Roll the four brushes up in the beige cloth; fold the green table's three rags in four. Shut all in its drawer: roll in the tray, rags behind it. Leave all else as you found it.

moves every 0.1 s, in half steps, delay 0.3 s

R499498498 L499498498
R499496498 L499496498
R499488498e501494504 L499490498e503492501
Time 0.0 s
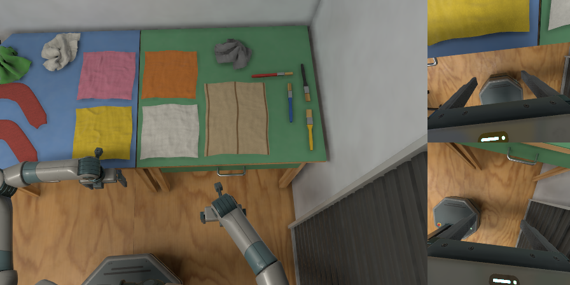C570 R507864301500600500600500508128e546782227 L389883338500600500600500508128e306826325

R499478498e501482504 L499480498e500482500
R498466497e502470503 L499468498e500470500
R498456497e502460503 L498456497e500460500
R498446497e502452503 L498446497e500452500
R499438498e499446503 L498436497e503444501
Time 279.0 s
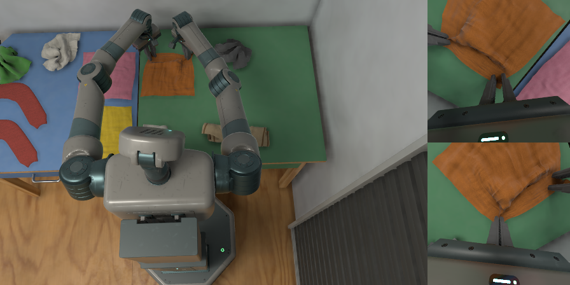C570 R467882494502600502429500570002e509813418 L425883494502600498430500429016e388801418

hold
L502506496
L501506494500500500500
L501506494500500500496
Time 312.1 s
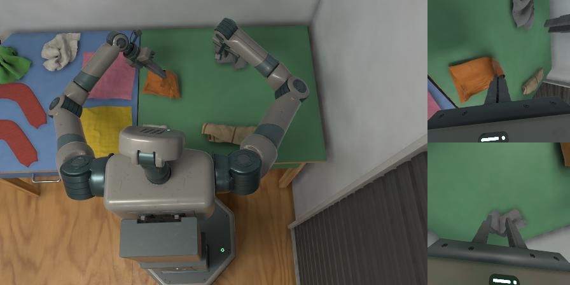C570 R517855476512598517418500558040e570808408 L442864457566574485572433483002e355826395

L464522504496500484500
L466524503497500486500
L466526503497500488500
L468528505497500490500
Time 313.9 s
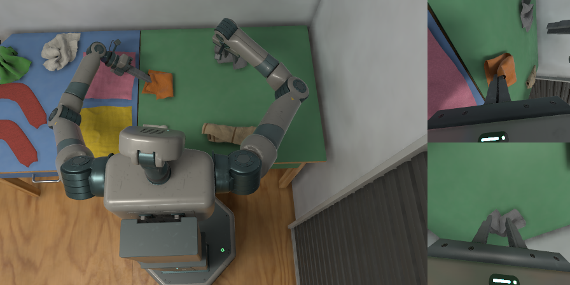C570 R517855476512598517418500558040e570808408 L427879460579559482557419487002e354832389

L504492498500500500510
hold
L498494498500500500509
L494494499
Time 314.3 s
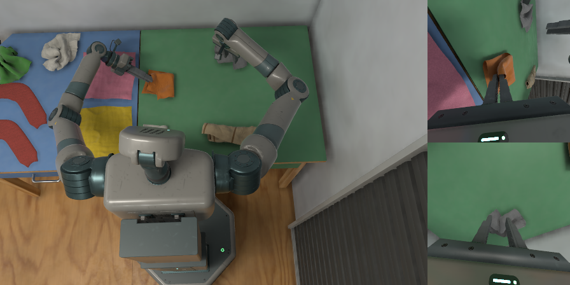C570 R517855476512598517418500558040e570808408 L427878460579559482557419487008e354832389

L486496501
L478496502
L470496505500500500503
L464496506
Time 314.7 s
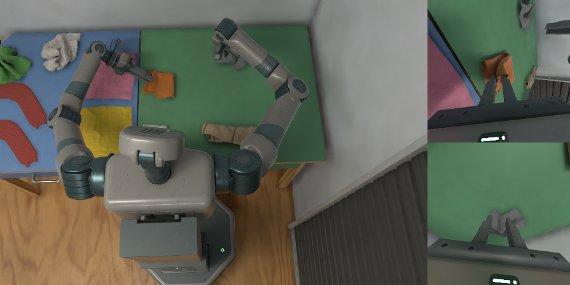C570 R517855476512598517418500558040e570808408 L427877460579559482557419487017e353832389

L458492506500500502505
L452484507503500506500
L451476509503500512505e477468510
L453468509504500518500
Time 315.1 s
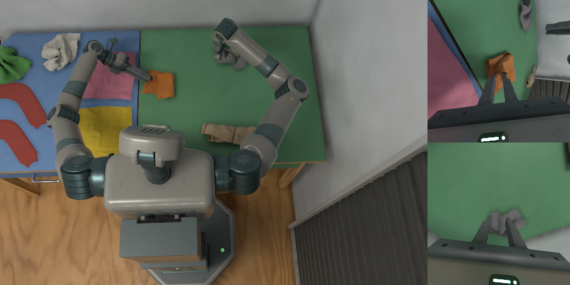C570 R517855476512598517418500558040e570808408 L422877461579559482557419487025e352830390

L464468506504500522500
L480472498506500523500
L493476491506500523500
L502478484507500525500
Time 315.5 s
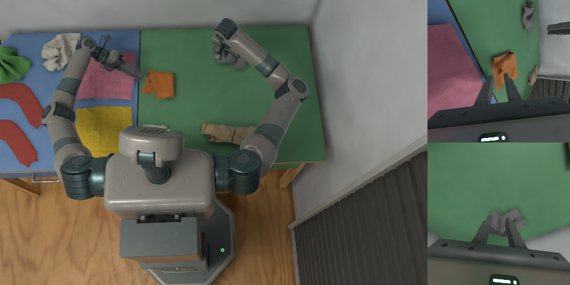C570 R517855476512598517418500558040e570808408 L414873463575564483563423486030e347825390

L508480475507500527503
L513482469507500529500
L516484462507500533500
L522486456507500533500
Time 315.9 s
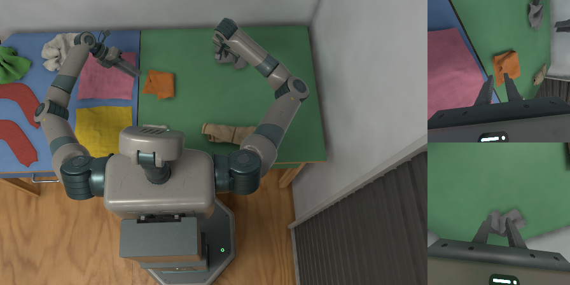C570 R517855476512598517418500558040e570808408 L413870462565575485573434483030e343822390

L531488449508500537500
L538492442508500537500
L535492448507500533500
L523494466
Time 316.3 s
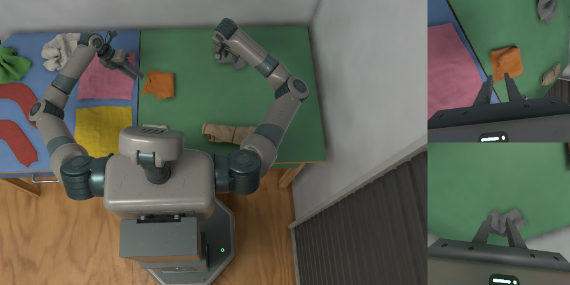C570 R517855476512598517418500558040e570808408 L415867456549586489584450481033e340820389

hold
hold
hold
hold
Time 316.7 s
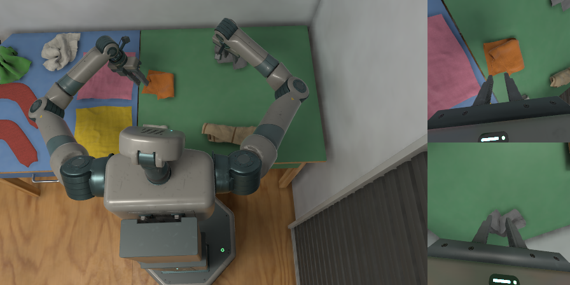C570 R517855476512598517418500558040e570808408 L421866449534594493592466479033e342819391

L510500497504516504500
L518500498507532507500
L524500500511542511500
L524500502511546513500
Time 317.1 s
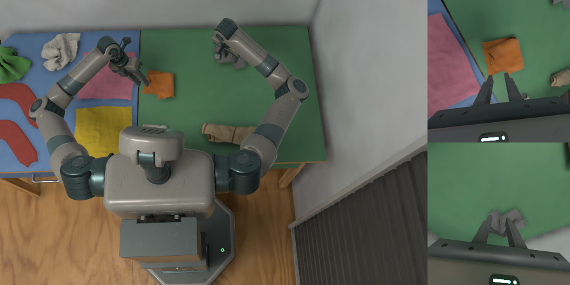C570 R517855476512598517418500558040e570808408 L421867448533594492592466479033e342819391

L522500502511544513500
L522500500511544511500
L520500500511542511500
L522502500511540509500
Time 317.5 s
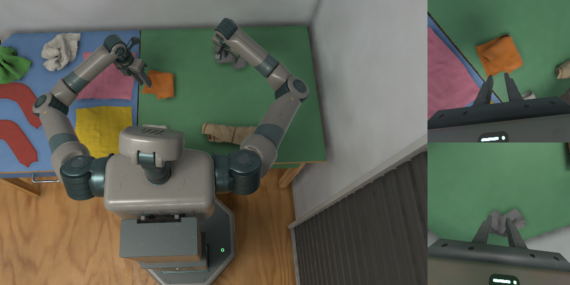C570 R517855476512598517418500558040e570808408 L425867449525596491585474454033e347817397

L520504500511538509500
L520504500509536509500
L518504498509534509500
L516504500509532509500
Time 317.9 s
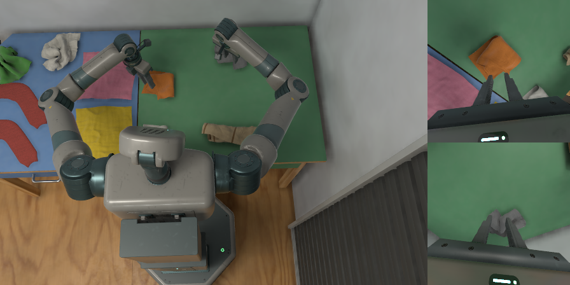C570 R517855476512598517418500558040e570808408 L428868449518598492574481436033e352815400

L516506498509532507500
L516506500509530507500
L514508499507528507500
L512506499507526505500
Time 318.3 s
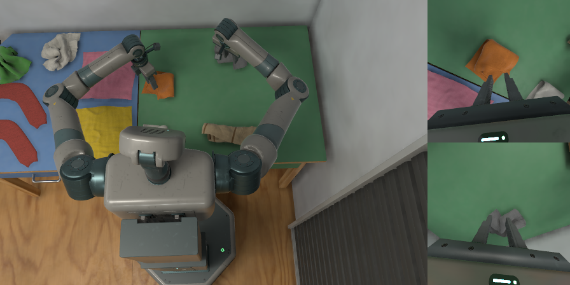C570 R517855476512598517418500558040e570808408 L431869449511599494561488421033e356814403

L512508499507524505500
L510508499507522505500
L510508499505520506500
L508508499504516504500
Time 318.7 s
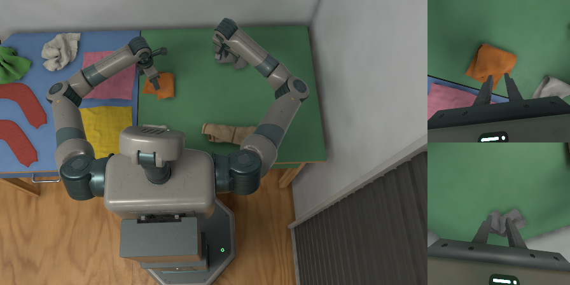C570 R517855476512598517418500558040e570808408 L433870449507600496547494412033e359813405

L506510499504514504500e511494507
L506510499504512504500
L506510497504512504500
L504512498502510502500
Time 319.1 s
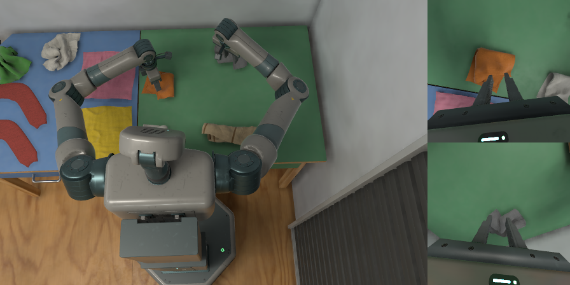C570 R517855476512598517418500558040e570808408 L435872450504600499537497407033e361813406

L504512498
L502514498
L500516498500502500500
L500518498
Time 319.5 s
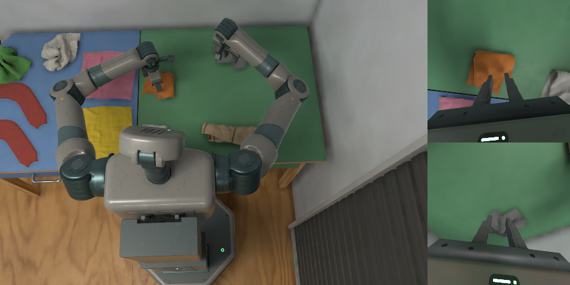C570 R517855476512598517418500558040e570808408 L436874450502600500531500405033e361813406

L500522498
L500526498
L498530498
L498530498
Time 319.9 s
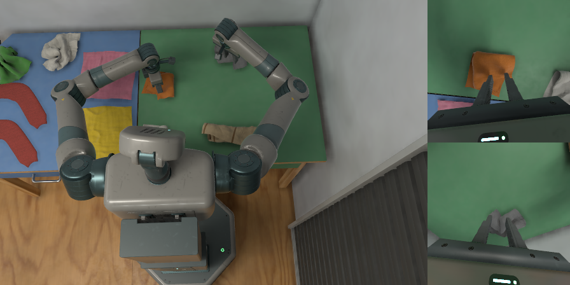C570 R517855476512598517418500558040e570808408 L436877450502600500530500405033e362814406

L498522498
hold
L500504498502500500497
L500504498500500500496
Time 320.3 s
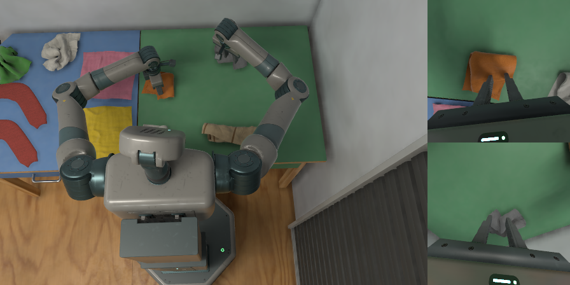C570 R517855476512598517418500558040e570808408 L436882450502600500530499405033e362816405

hold
L498504498
hold
hold
